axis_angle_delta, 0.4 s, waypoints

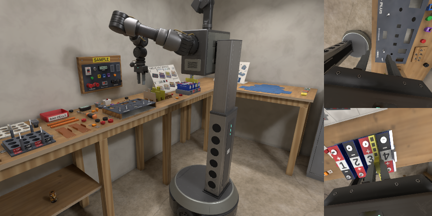R 471 -541 1007, 4 0 -100, -1 -100 0, 13. L 401 281 1072, 0 0 -100, 98 -18 0, 46. Base. Camera -596 1266 1321, 60 -74 -30, -77 -63 0

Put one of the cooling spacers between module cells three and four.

right position: -0.5 0.0 -1.2; rotation: 0.28 -0.93 0.23 0.2; gripper: 0.0
left position: 0.0 0.0 0.0
base: 0.0 0.0 0.0
